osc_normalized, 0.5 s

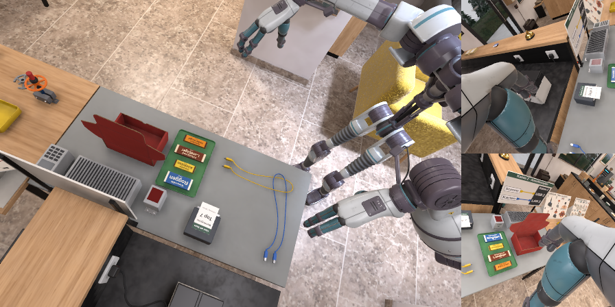R 692 -313 1338, 0 0 -100, 100 0 0, 119, tips 21 -14 152, 30 130 154, 6 130 155. L 762 265 1329, 0 0 -100, -100 0 0, 119, tips 22 14 152, 30 -130 154, 6 -130 154. Base. Camera 1183 235 1992, -32 -31 -90, -90 39 18

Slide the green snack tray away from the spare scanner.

[0.000, 0.000, 0.000, 0.000, 0.000, 0.000, -1.00, 0.000, 0.000, 0.000, 0.000, 0.000, 0.000, 0.000, 0.000, 0.000, 0.000, 0.000, 0.000, 0.000, 0.000, 0.000, -1.00, 0.000, 0.000, 0.000, 0.000, 0.000, 0.000, 0.000, 0.000, 0.000, 0.115, -0.395, 0.082]
